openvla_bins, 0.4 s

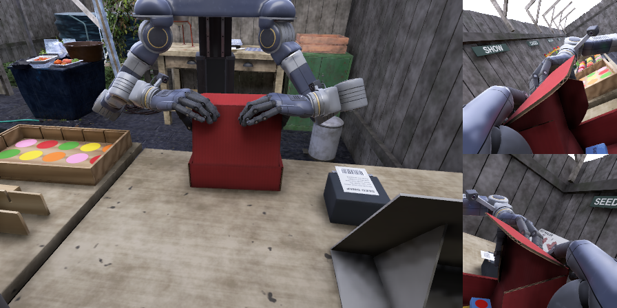R -71 -81 686, 68 70 21, 60 -36 -71, 78, tips 15 1 125, 21 93 125, 4 94 126, -13 93 122, -28 95 107. L 64 -66 672, -65 67 37, 75 48 45, 78, tips 15 -1 125, 21 -93 125, 4 -94 125, -12 -94 121, -28 -93 108. Base. Camera 445, 2 -87 -49

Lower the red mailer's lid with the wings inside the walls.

122 139 110 124 111 116 200 128 128 128 128 128 128 128 128 128 128 128 128 128 128 128 123 136 118 125 116 123 197 128 129 128 128 128 128 128 128 128 128 128 128 128 128 128 128 128 128
